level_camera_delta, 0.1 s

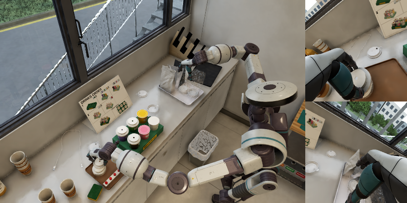R 276 1239 1543, 0 100 0, -57 0 82, 116, tips 21 -10 153, 30 126 155, 6 126 155. L -339 1470 895, 1 100 1, 91 0 -42, 66, tips 21 -15 153, 30 -99 154, 6 -102 154. Base. Camera 1579, 1 71 71, 100 -1 0

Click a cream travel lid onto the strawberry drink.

R500500500t500500500i500500500m500500500 L532473524500500500484t501492499i500505499m500505499 B500500500
